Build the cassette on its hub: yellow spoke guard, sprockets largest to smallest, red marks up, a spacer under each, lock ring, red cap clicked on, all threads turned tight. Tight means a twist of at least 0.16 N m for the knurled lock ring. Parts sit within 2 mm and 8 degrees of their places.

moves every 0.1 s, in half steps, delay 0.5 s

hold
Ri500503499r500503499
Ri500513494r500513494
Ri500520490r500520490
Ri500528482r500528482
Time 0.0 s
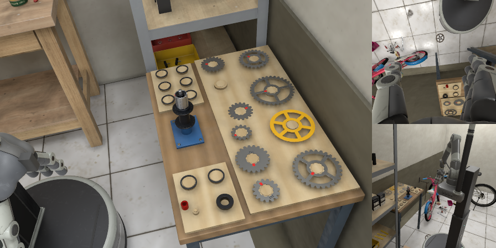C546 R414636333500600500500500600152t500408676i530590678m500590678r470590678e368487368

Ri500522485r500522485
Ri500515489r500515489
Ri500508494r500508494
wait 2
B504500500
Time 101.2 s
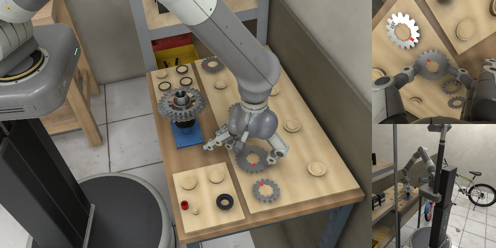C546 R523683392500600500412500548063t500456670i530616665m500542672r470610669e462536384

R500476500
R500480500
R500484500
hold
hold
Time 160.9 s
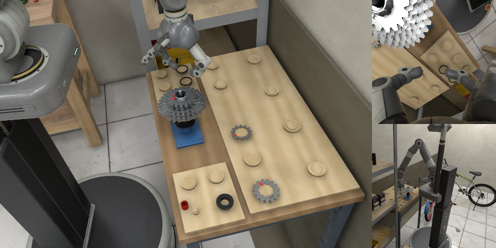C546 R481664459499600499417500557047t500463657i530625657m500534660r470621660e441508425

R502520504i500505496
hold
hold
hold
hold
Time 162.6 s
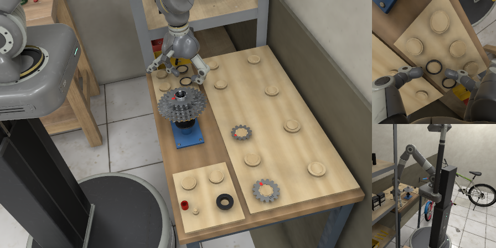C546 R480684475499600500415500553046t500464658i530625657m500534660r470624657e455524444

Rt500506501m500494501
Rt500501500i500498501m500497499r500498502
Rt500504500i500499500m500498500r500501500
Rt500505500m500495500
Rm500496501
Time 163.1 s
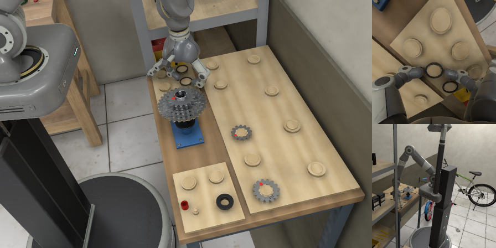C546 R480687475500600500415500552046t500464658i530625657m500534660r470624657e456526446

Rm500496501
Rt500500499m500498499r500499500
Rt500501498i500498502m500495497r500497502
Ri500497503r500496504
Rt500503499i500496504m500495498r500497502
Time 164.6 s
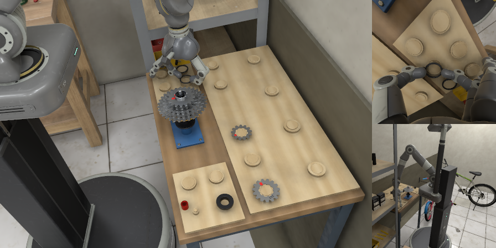C546 R480684475500600500415500552032t500470658i530614665m500526659r470614666e455524444

R500500500
hold
R502498500
R500488496
R499476490500504498500
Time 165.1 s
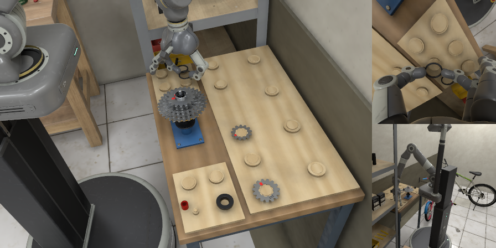C546 R480679475500600500415500552032t500470658i530608669m500526660r470610668e453521442

R501460472500514500500
R504448450500524500500
R504436426500532500500
R504426412500538500500
R503424404500542502500
R503426402500544502500
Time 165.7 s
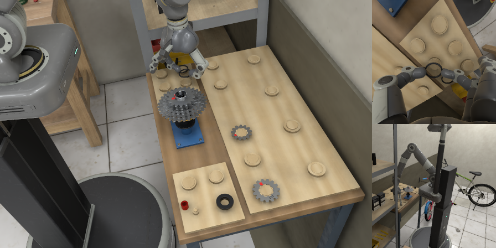C546 R480677474500600500415500553032t500470658i530608669m500526660r470609669e451519440

R501432400500544502500
R497440397500544502500
R497458403500542502500
R494482413500538502500
R496514441498526502500
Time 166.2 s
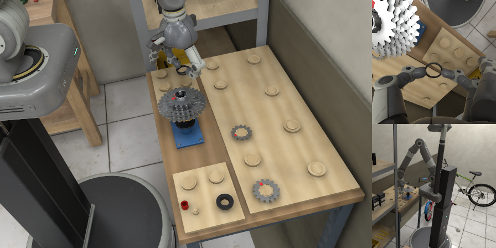C546 R481658453501600500436501577032t500471658i530608669m500526660r470609669e437505424

R498536468498512500500
R499536488498504500500
R498522498
R500510500
hold
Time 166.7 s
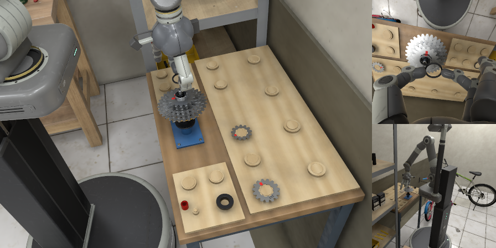C546 R480645427500600501472499596032t500471658i530608669m500526660r470609669e420498414

hold
hold
hold
hold
hold
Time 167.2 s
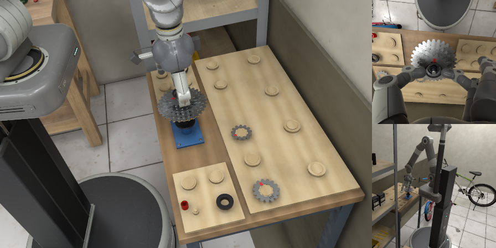C546 R480652422500600500478500597032t500471658i530608669m500526660r470609669e426500413

hold
R500502502
R500504502
R500508500
R500510498e507504507
R500508500
R500506500
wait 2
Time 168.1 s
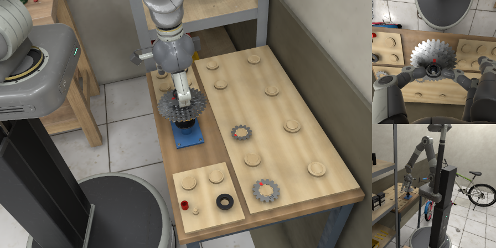C546 R480653423500600500478500597032t500471658i530608669m500526660r470609669e427500413

hold
Rt500501499m500497499
Rt500501500m500499500
Rt500498500m500502500
Rt500497500m500503500
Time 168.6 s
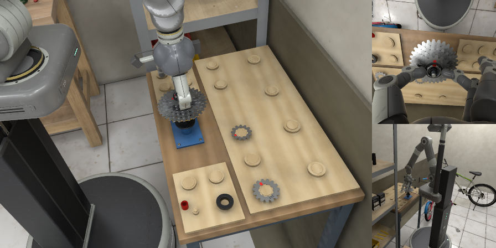C546 R480654422500600500478500597032t500471658i530608669m500526660r470609669e428501414

Rt500495501m500505500
Rt500494500i500506497m500506500r500505496
Ri500510493r500510493
Ri500512492r500512491
Ri500510492r500510492
Ri500507494m500501500r500507494
Ri500503497
R500498500i500503497
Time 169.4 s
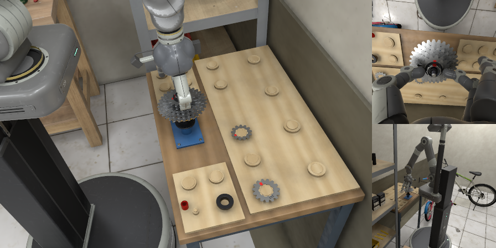C546 R480654422500600500478500597040t500467658i530609668m500531660r470609669e428501414

R500492500i500503497
R500480498r500501499
R513472491500506500500i500503497
R536468482500516500500i500507494
R559484462500526500500t500496507m500506508
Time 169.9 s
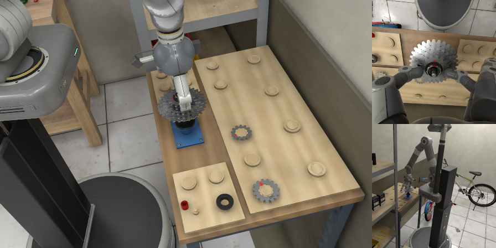C546 R480654422500600500478500597046t500464658i530619662m500534660r470623658e428501414

R576512434500534500500t500495507
R580534414500536500500m500504506
R577544408500536500500
R571548407500538500500t500501498m500498497
R571550407500536498500t500501498
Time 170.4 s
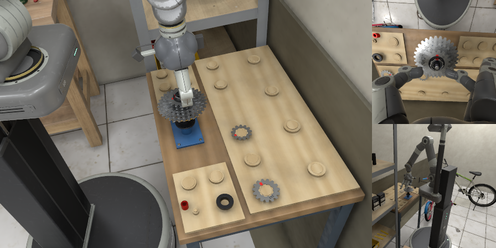C546 R483649420500600500483500599046t500464658i530618663m500534660r470624657e425500414

R573550407500534498500
R571550407498534498500
R568548413498530498500
R559546424498526498500
R549542437498522498500
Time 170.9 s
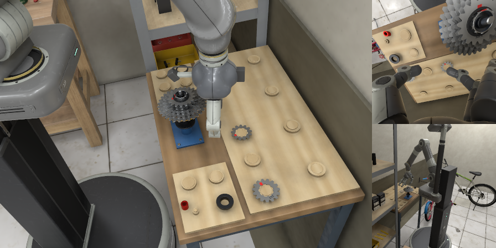C546 R504657398499600500518500598056t500459665i530625657m500539667r470625657e443511405

R538538452498516498500
R523532470498510498500
R509524489
R502514498
R500506502500500498500
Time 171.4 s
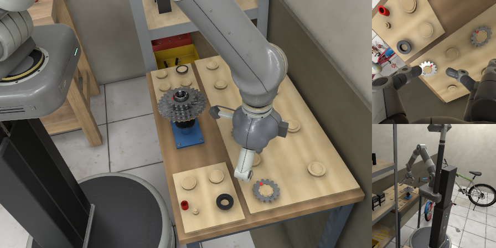C546 R523671374499600500546500589054t500460663i530625657m500538664r470625657e460528393

hold
hold
hold
hold
hold
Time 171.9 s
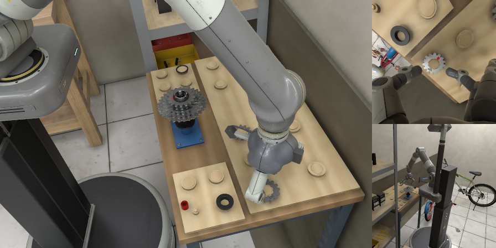C546 R528679367499600500554501584054t500460663i530625657m500538664r470625657e465537390

hold
R500512500500502500500
R500522500
R500526500500502500500
R500524500500504500500
R500518500
R500512500
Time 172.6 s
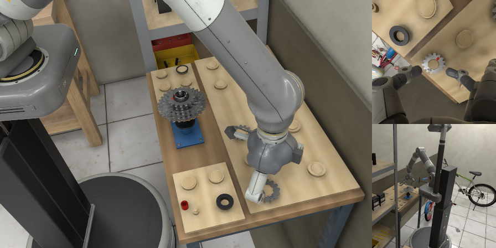C546 R528679367500600500554500584054t500460663i530625657m500538664r470625657e465537390

R500506500
R500504500t500499501
Rm500498500
Rt500502501i500498501m500495499r500497503
Rt500503501i500494505m500494499r500493506
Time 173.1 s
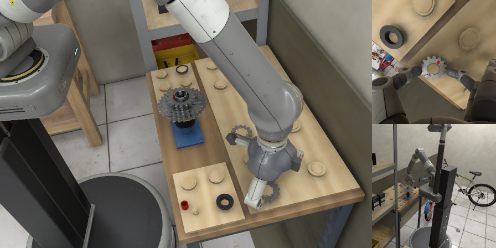C546 R529685367500600500556500583054t500460663i530625657m500538664r470625657e467541389

Rt500504500i500492506m500494498r500493506
R498500500t500504499i500495504r500492506
R498498500i500498502m500495498r500492506
R500496500r500492506
R500490500t500503499i500501499m500495498r500492505
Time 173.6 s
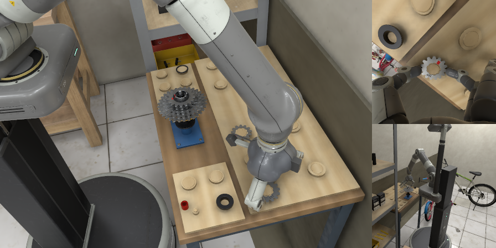C546 R529686367500600500556500583054t500460663i530623659m500537664r470624658e468542389

R500482500i500498501m500495498r500492505
R500476500i500496503r500492505
R500474500t500504498i500493504r500492505
R500480500i500493504m500495497r500492504
R500486500i500496502
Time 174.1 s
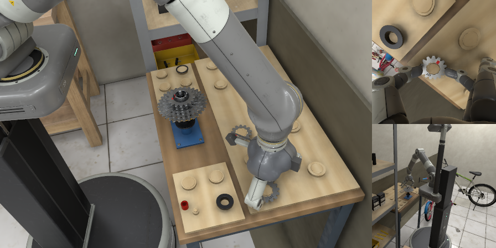C546 R528685367500600500556500583049t500462663i530613667m500534663r470612667e467541389

R500492500i500494503r500496502
Rt500504498i500494503r500496502
hold
Rt500504498i500494503m500494498
R500498500
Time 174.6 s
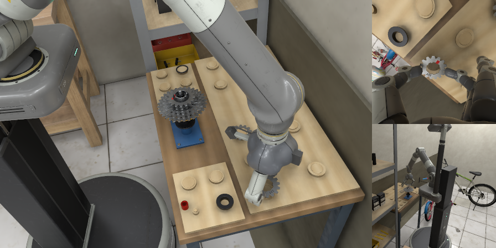C546 R528679367500600500556500583049t500461662i530605671m500534662r470600674e465538390

R498490502500498500500
R495478508500496498500i500497501m500493497
R485464523500488498500
R473450541498478500500
R461440560498466500500e458436536
R454436573500460500500e447430538
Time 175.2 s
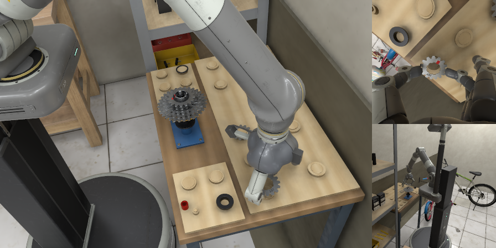C546 R528678367500600500556500583050t500462661i530597675m500535661r470595676e465537390

R447436579500456500500
R443438580500452500500
R437442582498452502500
R435444581498450502500
R433450581500448502500
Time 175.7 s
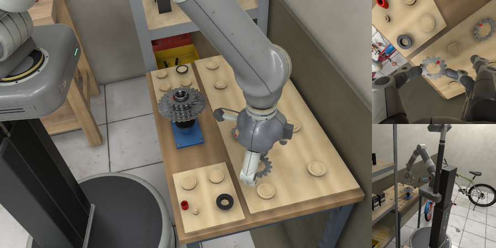C546 R524669373501600499545500589050t500461661i530594676m500535661r470595676e457525395

R429456579500448502500
R425466578500448502500
R423478576498448502500
R428496565498452502500
R436514549500458502500
